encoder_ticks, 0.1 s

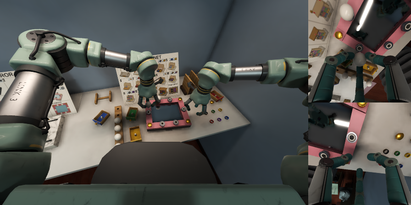R joints 103 45 -113 116 -117 89 -43, 449 -233 905, 2 -4 -100, -9 -100 4, 43, tips 0 -29 147, 26 15 147, -26 15 147. L joints 104 16 -109 101 -105 87 -54, 466 30 933, -1 0 -100, -34 -94 0, 30, tips 0 24 146, 20 -11 146, -20 -11 146. Torso joints 349. Base. Head 0 50. Camera 104 -3 1379, 64 0 -77, 0 -100 0
3216,2564,757,3364,722,3065,1562,43,0,-29,147,26,15,147,-26,15,147,3227,2232,806,3197,857,3034,1433,30,0,24,146,20,-11,146,-20,-11,146,349,0,0,2048,2047,2617

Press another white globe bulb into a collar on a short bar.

3217,2564,757,3365,722,3065,1563,44,0,-29,147,26,14,147,-26,15,147,3219,2232,803,3199,849,3025,1441,16,0,21,145,15,-9,144,-15,-9,145,349,0,0,2048,2045,2617
